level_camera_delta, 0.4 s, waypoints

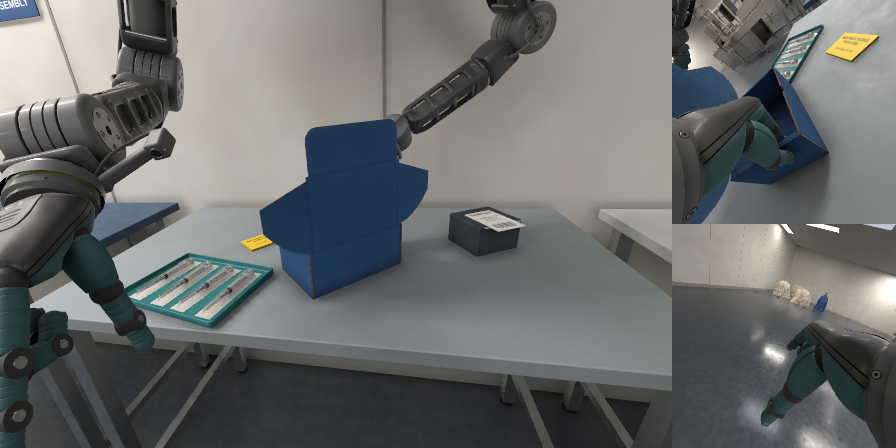R -177 164 156, 31 92 -25, 4 -28 -96, 72, tips 15 -12 123, 16 105 124, 6 43 74, -10 40 67. L 64 284 727, 7 99 -12, 81 1 59, 0, tips 15 -34 125, 16 -53 126, 6 -44 67, -10 -40 59. Base. Camera 366, -2 37 93, 100 6 0

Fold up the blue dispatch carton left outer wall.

R500500500500500500499t500500500i501500500m500500500r500500500 L535502476500534500501t504478492i504522491m500500496r500499498 B500500500
